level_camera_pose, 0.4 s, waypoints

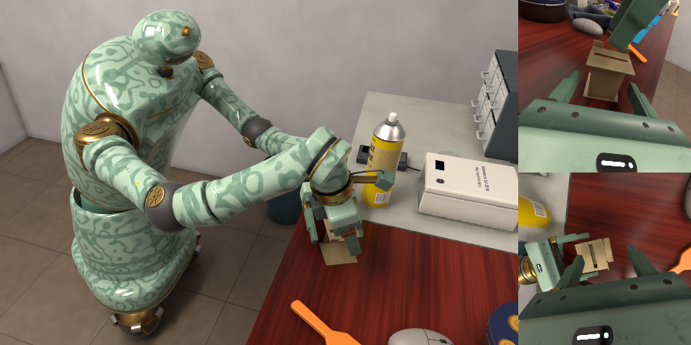R 168 541 550, 34 92 18, 12 14 -98, 76. L 163 608 604, 12 37 -92, -99 0 -13, 85. Camera 1390, 0 59 80, 100 0 0
R542635387534592518512514402076 L541652401512537408401500487085

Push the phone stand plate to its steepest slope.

R542635387534592518512514402036 L541652401512537408401500487045
